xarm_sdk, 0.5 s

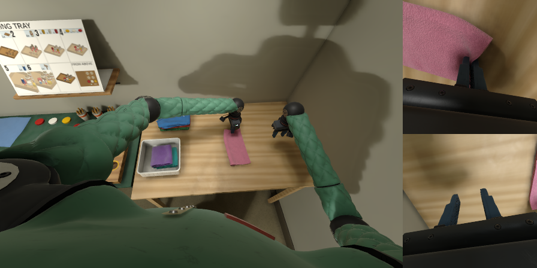R 716 -309 913, 2 -7 -100, -34 94 -7, 39. L 758 -51 809, -17 -6 -98, 92 34 -18, 4. Base. Camera 135 13 1678, 53 13 -84, 23 -97 0
right.set_servo_cartesian([716.5, -308.6, 913.3, -175.8, 0.0, -160.1])
right.set_gripper_position(305)
left.set_servo_cartesian([757.9, -51.3, 809.1, -169.5, 0.1, 110.0])
left.set_gripper_position(33)
base.move(0.0, 0.0, 0.0)

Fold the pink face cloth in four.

right.set_servo_cartesian([715.9, -308.6, 913.7, -175.8, 0.0, -160.1])
left.set_servo_cartesian([729.4, -61.1, 856.9, -176.1, -0.1, 110.0])
left.set_gripper_position(19)
